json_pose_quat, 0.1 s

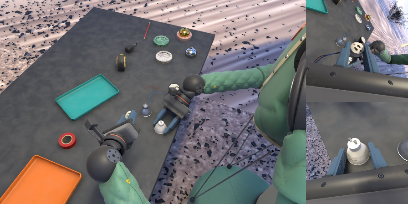R 445 115 16, 21 83 -51, 97 -25 0, 49. L 496 244 195, 31 -89 -32, -67 -45 59, 27. Camera 195 592 816, 33 -55 -77, -85 -52 0
{"right": {"position": [0.445, 0.115, 0.016], "rotation": [0.304, -0.686, -0.534, -0.390], "gripper": 0.049}, "left": {"position": [0.496, 0.244, 0.195], "rotation": [0.475, 0.781, -0.226, 0.336], "gripper": 0.027}}

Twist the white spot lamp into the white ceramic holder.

{"right": {"position": [0.445, 0.116, 0.016], "gripper": 0.039}, "left": {"position": [0.503, 0.236, 0.207], "rotation": [0.522, 0.781, -0.182, 0.290], "gripper": 0.000}}
